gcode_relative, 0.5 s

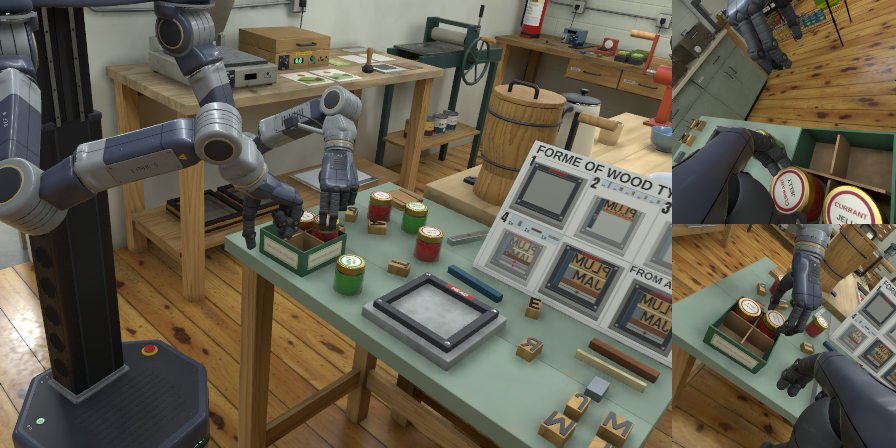R 543 -50 141, 0 0 -100, 22 98 0, 58, tips 15 10 125, 24 83 126, 6 84 126, -10 40 66, -21 39 60. L 530 160 92, 0 0 -100, -58 82 0, 46, tips 15 -16 124, 24 -78 125, 5 -78 125, -10 -43 56, -22 -42 51. Base. Camera 1062 -735 615, -44 77 -46, 84 53 10

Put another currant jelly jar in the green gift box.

T1 G91 G1 X0.0 Y0.0 Z0.0 A0.0 B0.0 C0.0 S57.6
T2 G91 G1 X0.2 Y-0.2 Z-16.0 A0.0 B0.0 C0.0 S31.5
